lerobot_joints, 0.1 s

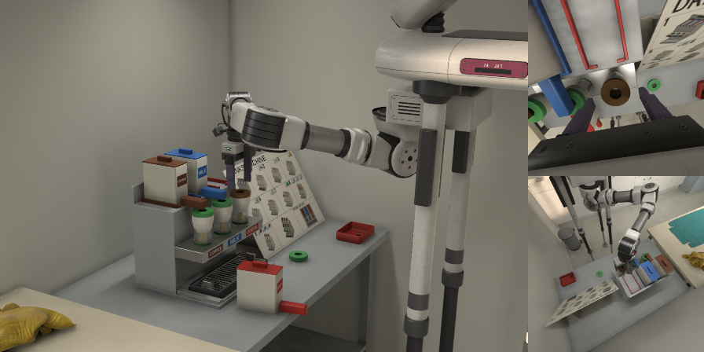R joints -54 104 88 109 76 87 125, 706 -17 273, -1 0 -100, -1 -100 0, 78. Torso joints 658. Base. Camera -329 1718 878, 46 -84 -28, -88 -48 0
{"j1.pos": -53.7, "j2.pos": 104.2, "j3.pos": 88.4, "j4.pos": 109.4, "j5.pos": 75.7, "j6.pos": 87.0, "j7.pos": 125.3, "grip.pos": 71, "t1.pos": 658.1, "forward.pos": 0.0, "left.pos": 0.0, "turn_left.pos": 0.0}

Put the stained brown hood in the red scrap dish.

{"j1.pos": -53.7, "j2.pos": 103.0, "j3.pos": 90.0, "j4.pos": 110.0, "j5.pos": 77.4, "j6.pos": 85.8, "j7.pos": 125.5, "grip.pos": 71, "t1.pos": 658.1, "forward.pos": 0.0, "left.pos": 0.0, "turn_left.pos": 0.0}
